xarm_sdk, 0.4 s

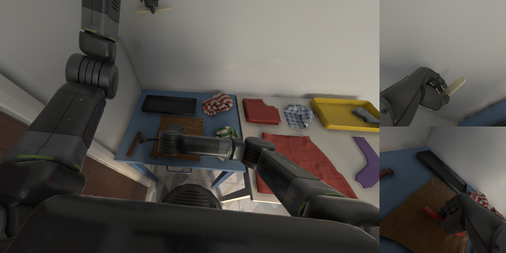R 364 113 809, 2 1 -100, 100 6 2, 7, tips 15 35 125, 21 58 126, 4 58 125, -12 57 122, -28 53 110. L 689 194 1231, 26 0 -97, -97 0 -26, 16, tips 15 -30 124, 21 -61 125, 4 -60 125, -12 -55 121, -28 -58 109. Base. Head 5 55. Camera 82 8 1377, 54 5 -84, 9 -100 0
right.set_servo_cartesian([363.7, 112.5, 809.4, 179.1, -0.3, 93.4])
right.set_gripper_position(65)
right.move_thumb(14.9, 35.2, 124.6)
right.move_index(20.8, 57.7, 125.6)
right.move_middle(3.8, 57.5, 124.9)
right.move_ring(-12.1, 57.1, 121.8)
right.move_little(-28.0, 53.4, 109.6)
left.set_servo_cartesian([689.1, 194.1, 1231.1, -165.1, -0.2, -89.8])
left.set_gripper_position(139)
left.move_thumb(14.9, -29.8, 124.4)
left.move_index(21.5, -61.2, 125.1)
left.move_middle(3.5, -59.9, 125.0)
left.move_ring(-12.2, -55.2, 121.5)
left.move_little(-28.1, -57.7, 109.3)
base.move(0.0, 0.0, 0.0)
head.move(5.0, 54.9)

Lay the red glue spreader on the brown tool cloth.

right.set_servo_cartesian([363.8, 112.5, 803.7, 179.0, -0.2, 93.5])
right.set_gripper_position(0)
right.move_thumb(14.4, 48.4, 120.5)
right.move_index(20.4, 49.2, 122.7)
right.move_middle(4.1, 53.9, 123.3)
right.move_ring(-11.8, 55.3, 120.8)
right.move_little(-27.9, 53.4, 109.6)
left.set_servo_cartesian([689.0, 194.0, 1231.3, -165.1, -0.1, -89.8])
left.set_gripper_position(5)
left.move_thumb(15.7, -43.7, 120.4)
left.move_index(20.3, -53.2, 122.2)
left.move_middle(3.8, -55.8, 123.2)
left.move_ring(-12.5, -54.1, 121.0)
left.move_little(-28.0, -57.7, 109.3)
base.move(0.0, 0.1, 0.0)
